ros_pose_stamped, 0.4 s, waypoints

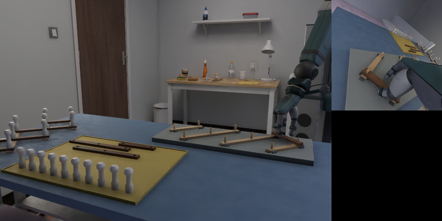R -27 -479 828, 13 -1 -99, -39 -92 -4, 17, tips 15 25 124, 16 69 126, 7 44 72. Base. Camera 388 -1433 1127, -72 66 -22, 68 73 -1
pose: {position: {x: -0.0269, y: -0.4791, z: 0.8284}, orientation: {x: -0.977, y: 0.201, z: -0.067, w: 0.009}}
gripper: {position: 0.0167}
thumb: {thumb_x: 0.0154, thumb_y: 0.0247, thumb_z: 0.1244}
index: {index_x: 0.0158, index_y: 0.0690, index_z: 0.1257}
middle: {middle_x: 0.0066, middle_y: 0.0439, middle_z: 0.0721}
base: {forward: 0.0000, left: 0.0000, turn_left: 0.000}

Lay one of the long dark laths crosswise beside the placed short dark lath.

pose: {position: {x: -0.0385, y: -0.5077, z: 0.8928}, orientation: {x: -0.979, y: 0.193, z: -0.061, w: 0.006}}
gripper: {position: 0.0168}
thumb: {thumb_x: 0.0158, thumb_y: 0.0247, thumb_z: 0.1245}
index: {index_x: 0.0148, index_y: 0.0690, index_z: 0.1257}
middle: {middle_x: 0.0066, middle_y: 0.0439, middle_z: 0.0735}
